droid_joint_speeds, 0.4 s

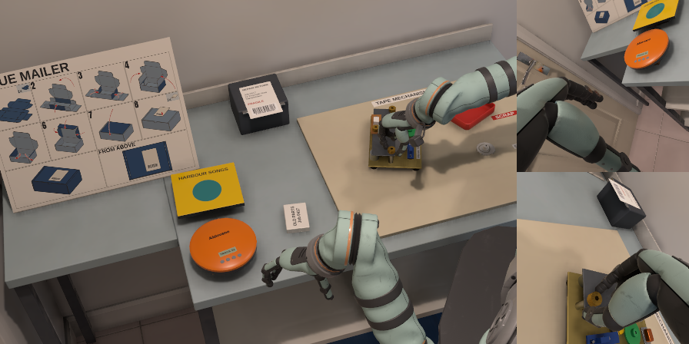R joints -1 67 -22 122 43 -76 91, 372 -383 67, 1 1 -100, 94 -35 0, 11, tips 12 23 104, 13 57 106, 5 37 62. L joints 19 -6 -19 131 43 -146 73, 391 102 194, 0 0 -100, -100 0 0, 81, tips 13 10 103, 18 -89 104, 3 -89 105. Torso joints 329. Base. Camera 83 775 1222, 33 -62 -71, -92 -39 -8

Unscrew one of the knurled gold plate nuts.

[0.22, -0.82, 0.19, -0.12, 0.30, -1.84, 1.51, 0.86, 0.000, 0.000, 0.000, 0.000, 0.000, 0.000, 0.000, 0.000, 0.000, 0.00, 0.00, -0.01, 0.01, 0.00, -0.01, 0.00, 0.00, 0.000, 0.000, 0.000, 0.000, 0.000, 0.000, 0.000, 0.000, 0.000, 0.000, 0.000, 0.000, 0.000]
